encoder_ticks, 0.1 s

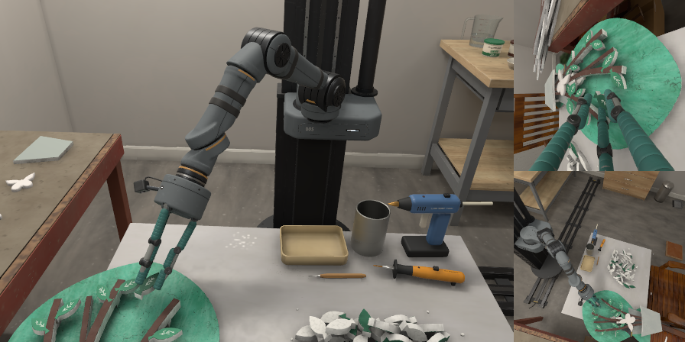R joints 2 36 50 87 -61 -12 -92, 757 -358 79, 68 -32 -66, -66 -65 -37, 30. Torso joints 604. Base. Camera 1315 -116 673, -85 -5 -52, -6 100 0
2066,2456,2615,3036,1349,1914,1001,30,604,0,0,2048

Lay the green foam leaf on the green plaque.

2014,2519,2652,3009,1381,1900,967,27,604,0,0,2048
